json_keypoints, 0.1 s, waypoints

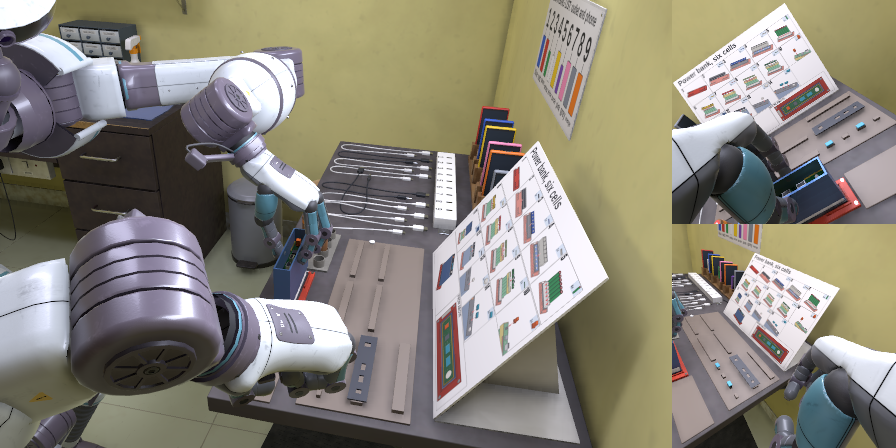R 753 -354 171, -17 26 -95, 85 53 -1, 11, tips 24 36 133, 26 80 136, 9 54 93. L 668 -10 107, 3 -1 -100, -100 -2 -3, 21, tips 21 -36 153, 30 -78 155, 6 -79 154. Base. Camera 855 -712 578, -14 86 -50, 98 18 4
{"right": {"points": [773.8, -386.0, 284.7, 740.2, -362.5, 170.9, 766.8, -346.1, 170.7], "thumb": [24.1, 35.6, 133.0], "index": [25.8, 80.4, 135.6], "middle": [8.9, 54.2, 92.9]}, "left": {"points": [664.2, -8.3, 226.8, 647.4, -10.2, 106.2, 688.8, -9.3, 107.5], "thumb": [20.9, -36.3, 152.9], "index": [30.4, -77.5, 154.6], "middle": [5.7, -78.8, 153.9]}, "base": [0.0, 0.0, 0.000]}

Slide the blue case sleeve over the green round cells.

{"right": {"points": [773.6, -386.7, 285.1, 740.1, -363.2, 171.3, 766.4, -346.9, 171.1], "thumb": [24.1, 35.4, 133.0], "index": [25.9, 79.9, 135.5], "middle": [8.9, 54.2, 93.1]}, "left": {"points": [664.5, -9.3, 216.7, 654.7, -10.1, 96.3, 681.7, -9.3, 97.2], "thumb": [25.5, -64.3, 143.8], "index": [29.1, -58.0, 147.7], "middle": [6.1, -71.1, 150.7]}, "base": [-0.2, -0.4, 0.000]}
